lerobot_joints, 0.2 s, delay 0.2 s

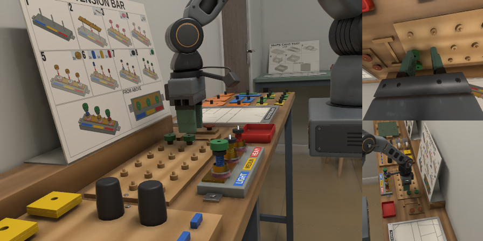R joints -33 30 110 0 41 31, 421 236 52, -1 0 -100, -2 100 0, 36. Torso joints 483. Camera 182 906 202, 36 -91 -19, -93 -35 -8
{"j1.pos": -33.1, "j2.pos": 29.7, "j3.pos": 109.9, "j4.pos": 0.4, "j5.pos": 40.7, "j6.pos": 31.4, "grip.pos": 38, "t1.pos": 483.2}

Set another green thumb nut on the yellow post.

{"j1.pos": -29.4, "j2.pos": 30.5, "j3.pos": 109.9, "j4.pos": 0.4, "j5.pos": 40.1, "j6.pos": 15.8, "grip.pos": 38, "t1.pos": 483.2}
